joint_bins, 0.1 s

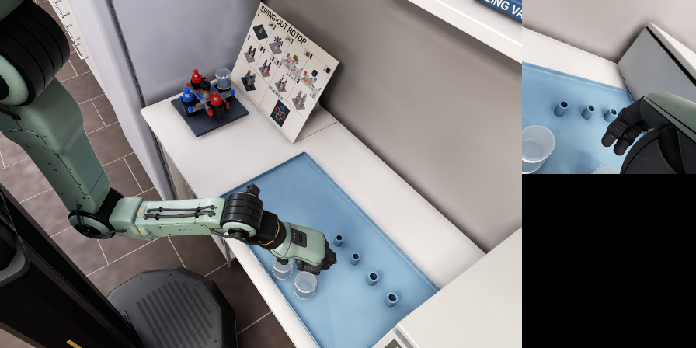R joints 49 -9 121 7 -75 -9, 395 -292 109, 2 0 -100, 78 -63 1, 61, tips 19 16 148, 30 96 150, 8 96 149, -13 48 79. Torso joints 684. Base. Camera 91 -565 949, 36 51 -79, 81 -59 -2

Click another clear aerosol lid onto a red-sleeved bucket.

132 129 126 127 131 128 136 128 128 128 128 128 128 128 128 128 128 128 128 128 128 128 128
